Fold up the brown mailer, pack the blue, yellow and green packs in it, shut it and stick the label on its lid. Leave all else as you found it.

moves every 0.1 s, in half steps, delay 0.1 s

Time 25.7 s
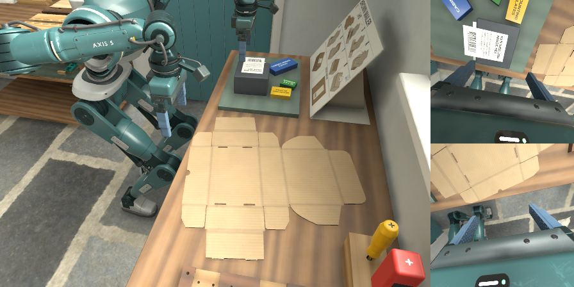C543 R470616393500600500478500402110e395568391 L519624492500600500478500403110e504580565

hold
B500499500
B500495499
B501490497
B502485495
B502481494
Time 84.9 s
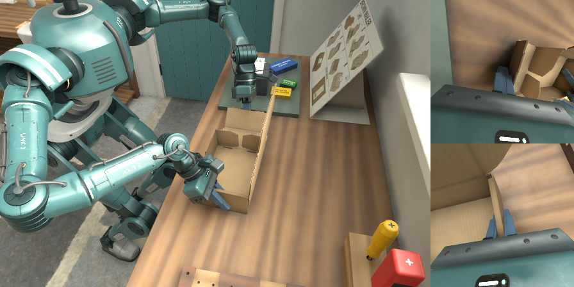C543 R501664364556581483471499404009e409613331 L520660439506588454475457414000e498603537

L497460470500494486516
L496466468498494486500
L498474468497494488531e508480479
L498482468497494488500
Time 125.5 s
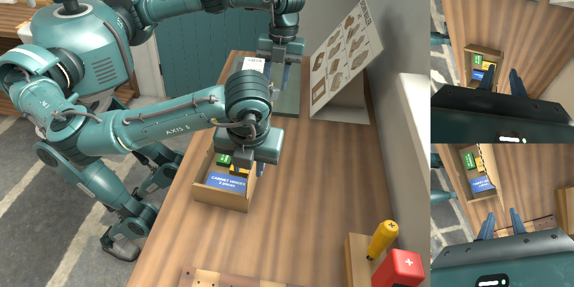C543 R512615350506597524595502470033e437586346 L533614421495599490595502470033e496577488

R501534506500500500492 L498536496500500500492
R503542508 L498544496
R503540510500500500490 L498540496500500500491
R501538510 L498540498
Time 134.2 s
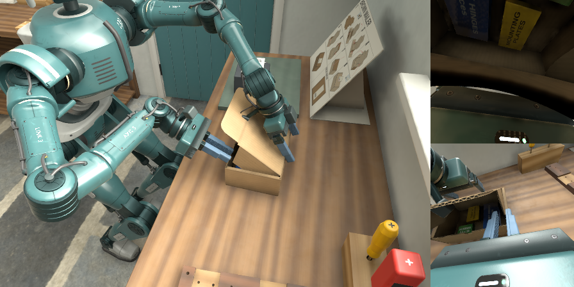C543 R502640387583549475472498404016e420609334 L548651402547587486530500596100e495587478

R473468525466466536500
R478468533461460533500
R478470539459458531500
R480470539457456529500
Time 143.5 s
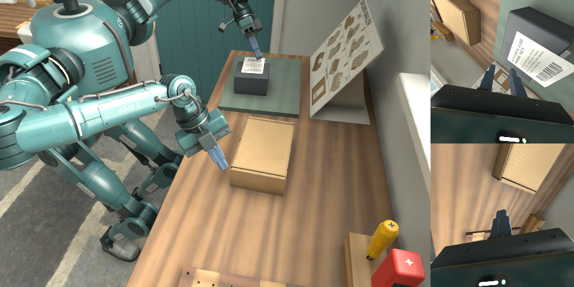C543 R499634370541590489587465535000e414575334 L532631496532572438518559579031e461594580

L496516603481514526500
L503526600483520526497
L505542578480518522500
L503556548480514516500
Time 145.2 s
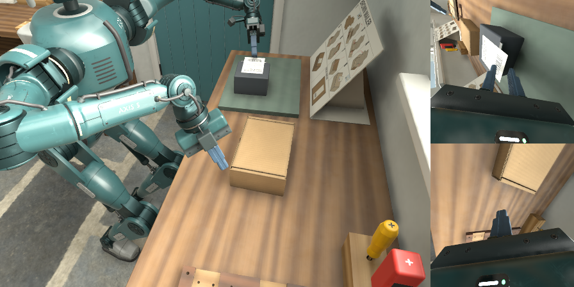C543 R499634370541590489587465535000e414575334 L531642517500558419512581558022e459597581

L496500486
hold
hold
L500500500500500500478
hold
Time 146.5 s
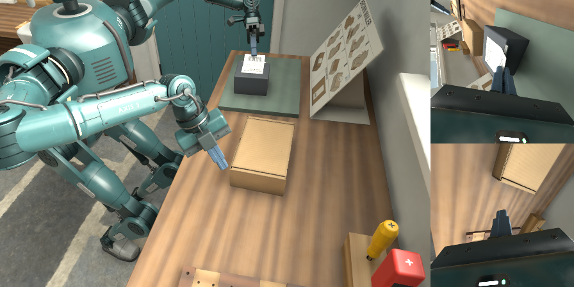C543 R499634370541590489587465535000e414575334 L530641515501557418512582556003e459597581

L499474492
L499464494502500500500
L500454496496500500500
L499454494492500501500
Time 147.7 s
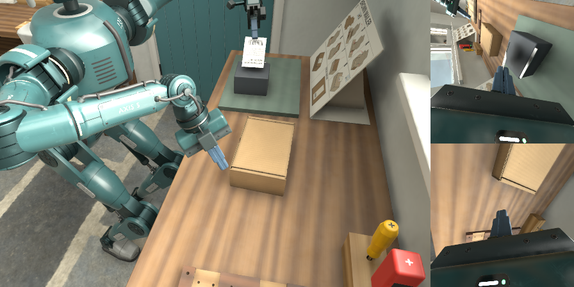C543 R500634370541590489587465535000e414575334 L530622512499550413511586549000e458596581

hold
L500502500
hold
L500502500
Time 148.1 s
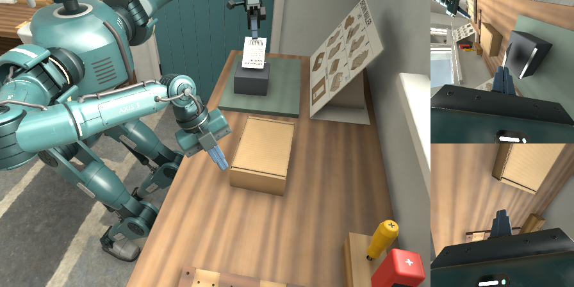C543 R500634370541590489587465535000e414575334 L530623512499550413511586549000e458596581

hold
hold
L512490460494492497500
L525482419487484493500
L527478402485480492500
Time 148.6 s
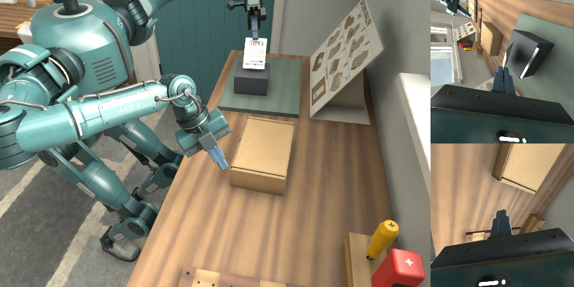C543 R500634370541590488587465535000e414575334 L531622509502548412510587548000e458596581

L525476403485478492500
L523474401485478494500
L521476401483478496500
L519478401484476498500e534478478
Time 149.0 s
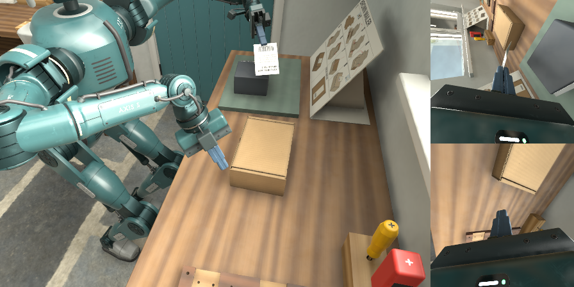C543 R499634370541590488587465535000e414575334 L536617487518537409508592539000e463594579

L517478401482474500500
L515478402482474500500
L515484400482472504500
L512488398485470506500
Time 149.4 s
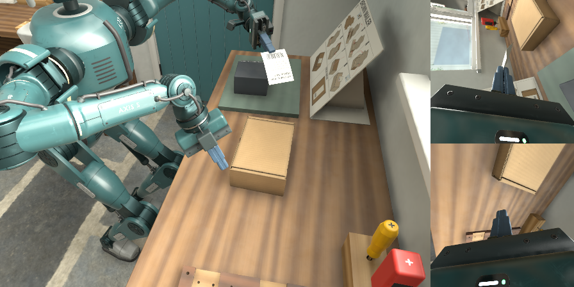C543 R499634370541590488587465535000e414575334 L539613466534526410502596528000e472590573

L508492398485468506500
L505500401485466508500
L501510405487464510500
L497518406489462511500e563476386
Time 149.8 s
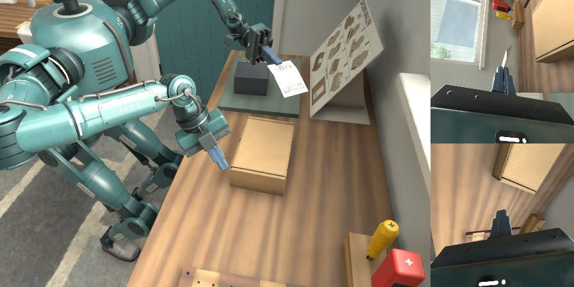C543 R500634370541590488587465535000e414575334 L540612441555518419490598514000e489575550

R506500501500498502500 L491526408491460513500e560496370
R532496512497482510500 L482536415495458513500e548492358
R559490523494466519500 L475540420499456510500e535496345
R572488532495458523500 L467544427505454509500
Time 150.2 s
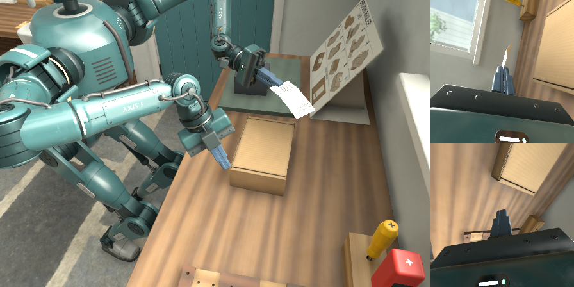C543 R502633370538592490586468540000e418575336 L537617424573519435479598505000e497574528

R574488532495458523500 L456546435509452507500
R574488532495458523500 L443540440512452503500
R572490530494458521500 L436538449518454498500
R568490530494458521500 L439538461517460492500e460536364
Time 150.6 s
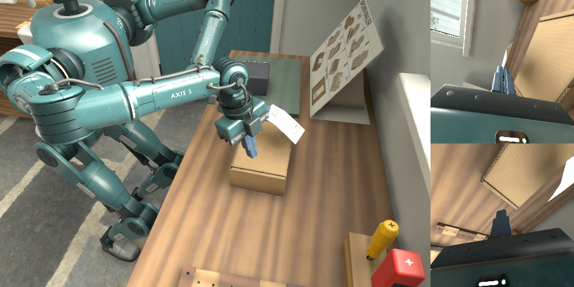C543 R519631377523597496573485566000e437575349 L528627409590527465472596502000e498578493

R564494531494460519500 L446538470515468490500
R553504542497472512500 L468524484509482493500
R542516554499484508500 L487508495
R533526563 L500500500
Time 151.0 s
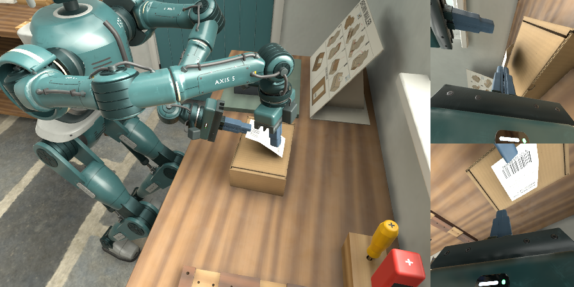C543 R532630385510600498554496584000e453579369 L517634403597524490476597506000e490586470

R524534566e523518558 L502500500500500500500
R513526545498500498500e512508537
hold
R502500502
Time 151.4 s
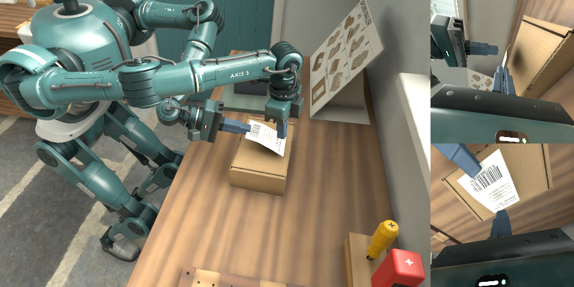C543 R537636397508600498551498586000e460583382 L517634403597524491477597507000e489586469

hold
L500500500
R500508500 L500506496
R498520498 L497516492
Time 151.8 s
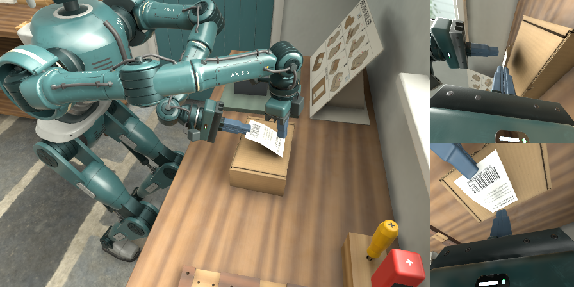C543 R538636398508600497551498586000e460583383 L517634403597524491477597507000e489586469

R498526498 L493528495500500498500
R498526500 L490536499500500496500
R498526502 L490538501499500494500
R498526500 L492536503
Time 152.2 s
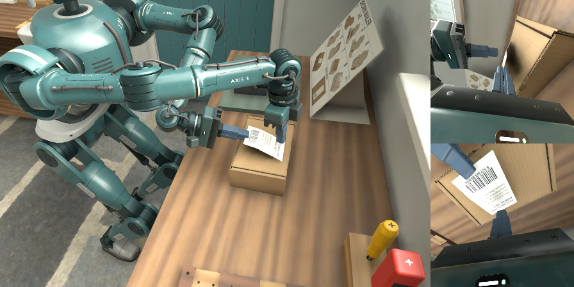C543 R537641398508600497551498586000e460585381 L515640402597523491478597506000e488590467

R500526498 L494522501500500498500
R500526500
R500526500 L500502500
R500526500
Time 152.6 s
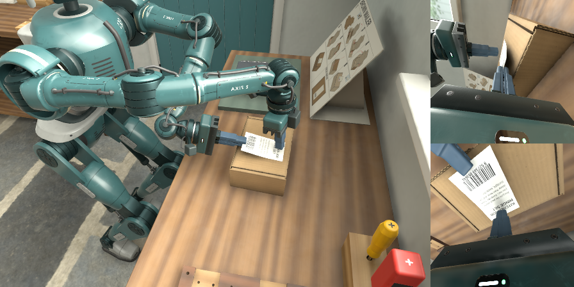C543 R537647398508600497551498586000e460588380 L514645402597520491480598506000e488594465

R500520500
hold
hold
R500510500
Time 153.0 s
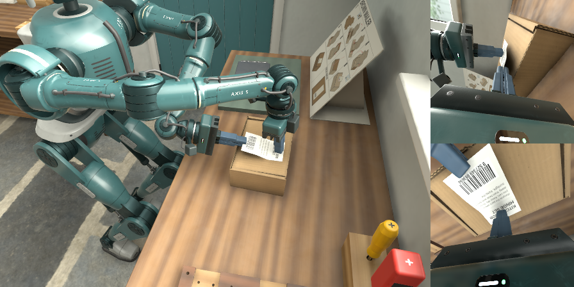C543 R537650398508600498551498586000e460590380 L514645402597520491480598506000e488594465

R502512500
R502514500
hold
hold
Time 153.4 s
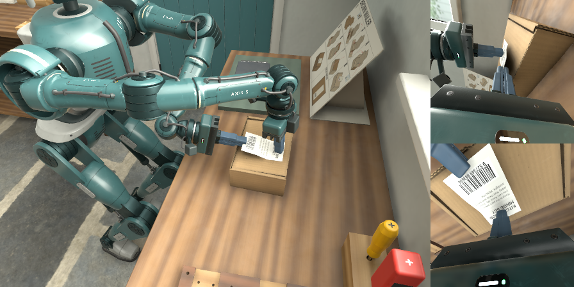C543 R537650398508600498551498586000e460590380 L514645402597520490480598506000e488594465

L498500500500500500510
L498500500500500500509
hold
hold
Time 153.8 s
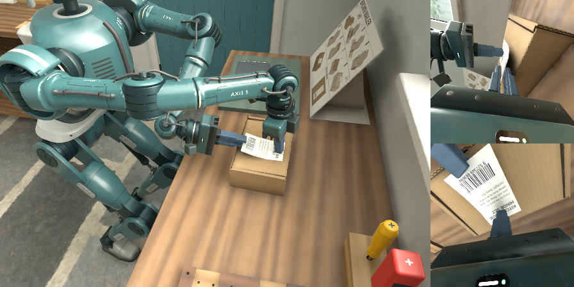C543 R537650398508600498551498586000e460590380 L514645402597520490480598505009e488594466

hold
hold
L496502502
L482500504e495496493
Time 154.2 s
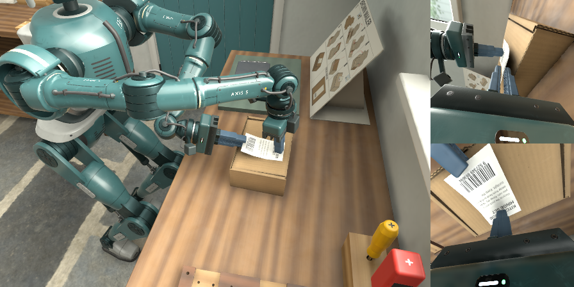C543 R537650398508600498551498586000e460590380 L514645402597520490480598506009e488594465

L471500507e493498489
L467502508e493496491
L474494519e502496504
L486478540e515484522
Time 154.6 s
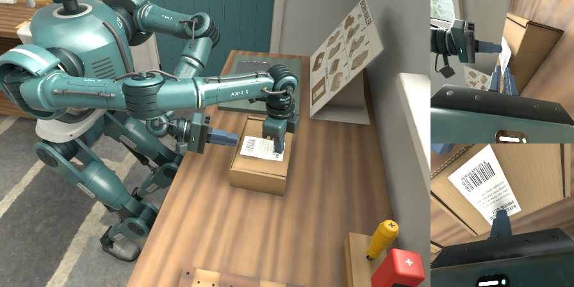C543 R537650398508600498551498586000e460590380 L507645404597520490480598506009e487594464

R500502500 L494470557500498500517e522470538
R496484500 L497468561
R479470506 L497466559500500500533
R453470513e476458446 L495464559e511452539
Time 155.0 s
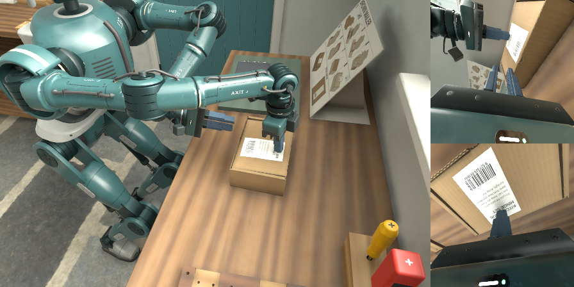C543 R535647398508600498551498586000e459587377 L506637418597520490480598506028e492587474

R433490516e468462435 L495466561500500500532e499434530
R427508516e469476439 L495466561e489424523
R443518515e477490458 L497474547e488444516
R473522507 L501488522e495476509
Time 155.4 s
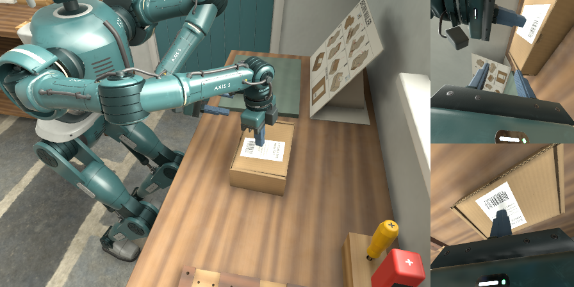C543 R523647402509600497551498586000e453582367 L505630429597520490480598506059e492575478

R494524503 Le498494500
R498524500
R498516500
hold
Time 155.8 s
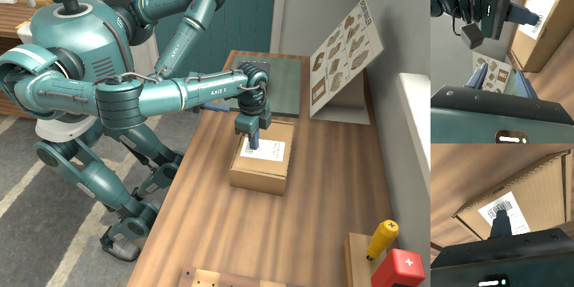C543 R521651402509600498551498586000e452583365 L505630431597520490480598506060e491572480

L500500500
hold
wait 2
R498482500 L507492509e495482507
R497454494 L510484521e487460512
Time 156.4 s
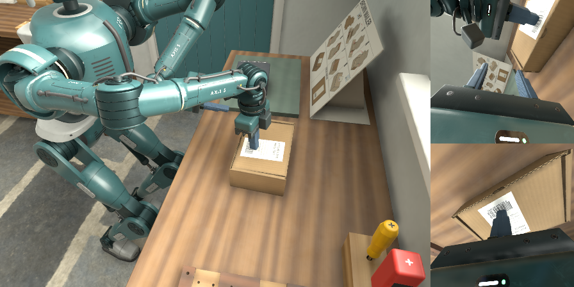C543 R521650402509600498551498586000e452583365 L505629431597520490480598506060e491570480

R489438473 L509478525e481450512
R478444450500500500520 L511478525e482452514
R473448437 L511480525500498500500e488464519
R471448437500500500537 L511480527
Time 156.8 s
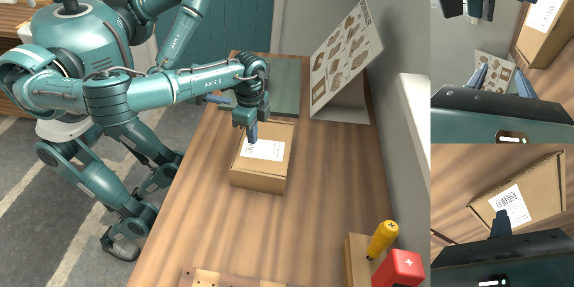C543 R518640397509600497551498586003e448578361 L507625435597520490480598506060e488562483

R471450437 L511480527
R473450437500498500539 L511480525
R473450437e458478467 L511480523
R473454441e461478472 L511482523
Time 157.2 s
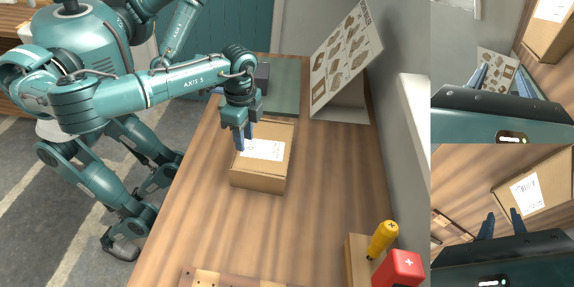C543 R512628383509600498550497586039e438573351 L510621441598520491480598506060e488557489

R484472466 L508488515
R495490489
hold
hold
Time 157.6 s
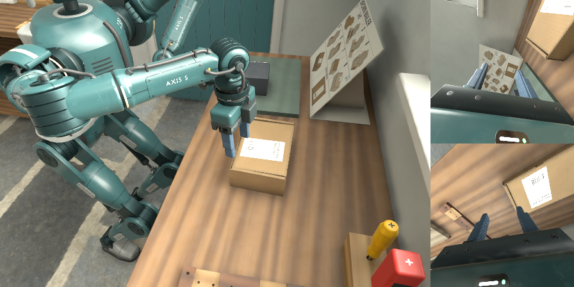C543 R508622375509600498550497586060e433571347 L512618444598520491480598506060e488555494

hold
hold
hold
hold
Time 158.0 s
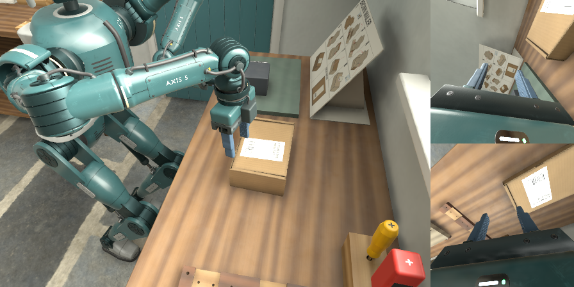C543 R508622375509600498550498586060e433571347 L512618444598520491480598506060e488555494

hold
hold
hold
hold
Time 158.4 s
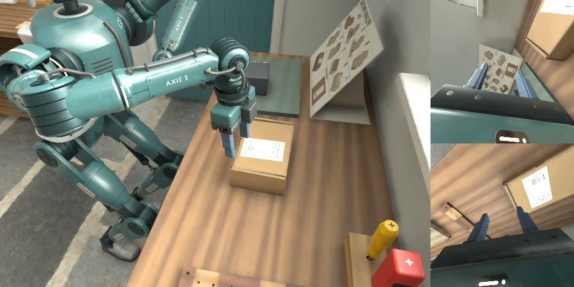C543 R508622375509600498550498586060e433571347 L512618444598520491480598506060e488555494

done
